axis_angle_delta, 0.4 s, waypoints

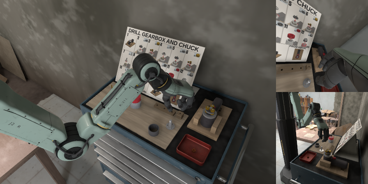R 616 -226 131, 0 -1 -100, 84 -54 1, 29, tips 20 32 149, 31 79 150, 8 80 150, -14 49 80. Base. Camera 130 -502 711, 53 52 -67, 67 -74 -5

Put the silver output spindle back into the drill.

position: -1.3 1.2 -3.9; rotation: 0.02 0.02 1.00 19.3; gripper: 2.3; thumb: 0.0 0.4 -0.1; index: 0.0 -0.2 0.0; middle: 0.0 -0.2 -0.1; ring: 0.0 0.0 -0.4
base: 0.0 0.0 0.0
